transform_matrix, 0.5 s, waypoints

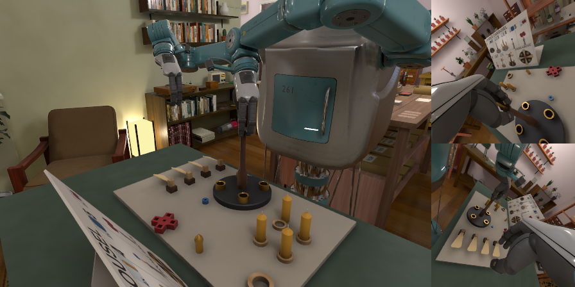R 407 -268 230, 0 0 -100, 42 91 0, 35, tips 15 22 124, 21 72 125, 4 72 125. L 395 2 192, 0 0 -100, -57 -82 0, 14, tips 15 -29 125, 24 -58 126, 6 -58 126. Base. Camera 842 392 382, -63 -69 -36, -74 68 -2
right matrix: -0.907 0.422 0.001 0.407 0.422 0.907 0.000 -0.268 -0.001 0.001 -1.000 0.230; gripper: 0.035; thumb: 0.015 0.022 0.124; index: 0.021 0.072 0.125; middle: 0.004 0.072 0.125
left matrix: 0.819 -0.573 0.004 0.395 -0.573 -0.819 0.002 0.002 0.002 -0.003 -1.000 0.192; gripper: 0.014; thumb: 0.015 -0.029 0.125; index: 0.024 -0.058 0.126; middle: 0.006 -0.058 0.126
base: 0.000 0.000 0.000

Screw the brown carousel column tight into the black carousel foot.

right thumb: 0.015 0.021 0.125; index: 0.021 0.071 0.126
left matrix: 0.804 -0.595 0.003 0.395 -0.595 -0.804 0.001 0.002 0.002 -0.003 -1.000 0.192; gripper: 0.000; thumb: 0.016 -0.036 0.124; index: 0.023 -0.056 0.124; middle: 0.006 -0.056 0.125
